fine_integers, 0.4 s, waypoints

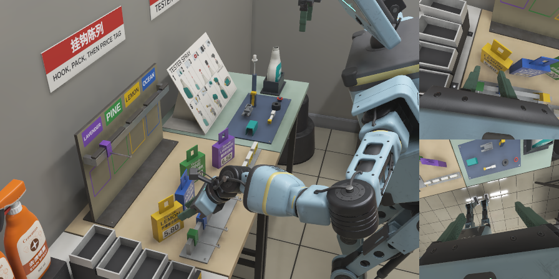R 357 -243 445, 0 0 -100, 0 -100 0, 110. L 532 474 127, 70 -1 -71, -1 -100 0, 40. Base. Camera 127 1355 997, 29 -78 -55, -94 -34 -2
35687,-24333,44532,31415,0,-10,11000,53161,47400,12724,29019,-202,11915,3962,0,0,0

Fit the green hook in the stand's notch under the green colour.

35690,-24337,44532,31408,1,-6,11000,47891,48653,8730,28939,-137,11828,3962,0,10,1
